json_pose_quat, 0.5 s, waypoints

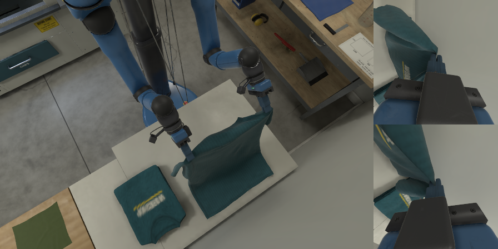R 648 -186 459, 82 -1 -57, 57 0 82, 3. L 652 186 461, 82 -1 -57, 57 -1 82, 2. Base. Camera 742 -258 1243, -25 16 -95, 53 85 0
{"right": {"position": [0.648, -0.186, 0.459], "rotation": [0.329, 0.630, 0.624, 0.325], "gripper": 0.003}, "left": {"position": [0.652, 0.186, 0.461], "rotation": [0.328, 0.631, 0.622, 0.326], "gripper": 0.002}, "base": [0.000, 0.000, 0.000]}

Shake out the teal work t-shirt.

{"right": {"position": [0.580, -0.185, 0.402], "rotation": [0.295, 0.647, 0.641, 0.289], "gripper": 0.000}, "left": {"position": [0.583, 0.188, 0.403], "rotation": [0.295, 0.648, 0.639, 0.290], "gripper": 0.000}}
